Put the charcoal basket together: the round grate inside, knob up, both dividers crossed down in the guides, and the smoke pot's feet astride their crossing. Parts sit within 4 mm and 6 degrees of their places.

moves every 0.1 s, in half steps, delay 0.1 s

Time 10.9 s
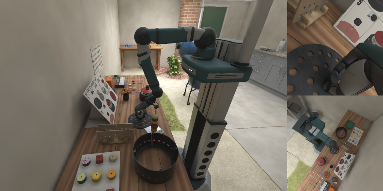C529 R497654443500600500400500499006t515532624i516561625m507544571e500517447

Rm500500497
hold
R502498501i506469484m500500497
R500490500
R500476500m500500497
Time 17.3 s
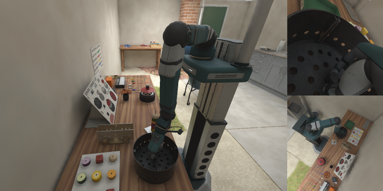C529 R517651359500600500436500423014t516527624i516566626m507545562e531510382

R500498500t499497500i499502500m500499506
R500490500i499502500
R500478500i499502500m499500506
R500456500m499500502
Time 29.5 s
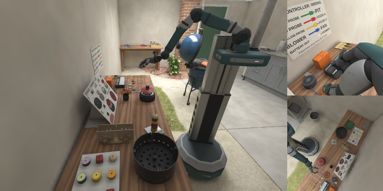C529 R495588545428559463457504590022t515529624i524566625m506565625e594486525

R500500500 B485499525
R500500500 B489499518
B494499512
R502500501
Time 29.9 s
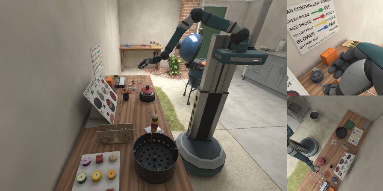C529 R495589541430559459452504588022t515529624i524566625m506565625e595486526

B504499502
B510499500
B516499500
B522499500
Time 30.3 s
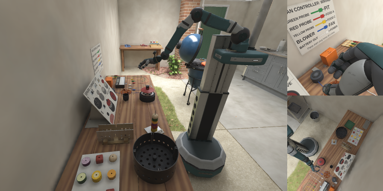C529 R495589539430559460453504588022t515529624i524566625m506565625e594486523

B528499500
B533499499
B538500499
B544500497
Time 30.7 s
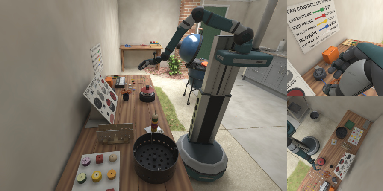C529 R494589530429559462456504590022t515529624i524566625m506565625e593486512

B549500495
B554500492
B558500492
B562500489
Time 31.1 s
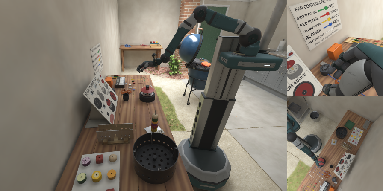C529 R492589514427559464459504591022t515529624i524566625m506565625e590486492

B565500488
B568500486
B571500485
B573500483
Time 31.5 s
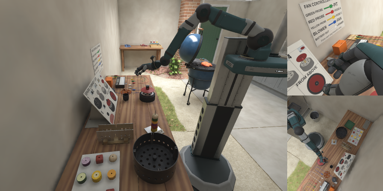C529 R488589494426559468463504593022t515529624i524566625m506565625e586486468

B575500482
B576500481
B576500480
R500500503 B577499479
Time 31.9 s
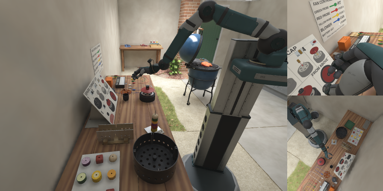C529 R483589472424559472467504594022t515529624i524566625m506565625e579486441

B576499479
B576499481
B574499482
B573499481
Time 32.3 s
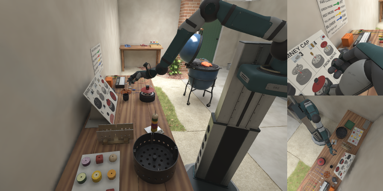C529 R477589452423559476473504596022t515529624i524566625m506565625e571486415

R498500499 B570499482
B568499482
R500500500 B565499483
B561499484
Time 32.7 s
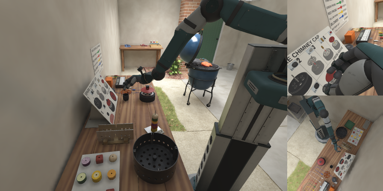C529 R471589433422559480478504597022t515529624i524566625m506565625e563486392

B556500486
B552500487
B548500487
B543500487
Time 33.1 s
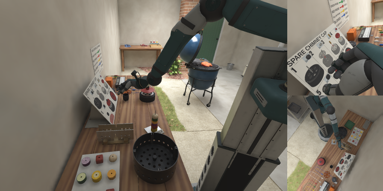C529 R465589419421559483482504598022t515529624i524566625m506565625e556486374

B538500490
B532500492
B526500493
B520500494
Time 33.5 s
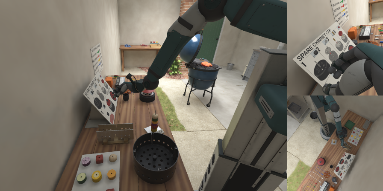C529 R461589410421559485484504599022t515529624i524566625m506565625e551486363

B515500496
B509500498
hold
hold
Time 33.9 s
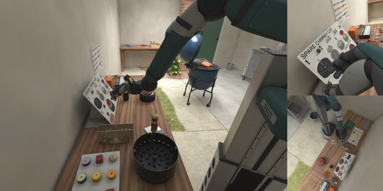C529 R460589407421559486485504599022t515529624i524566625m506565625e549486359

hold
hold
hold
R500502500
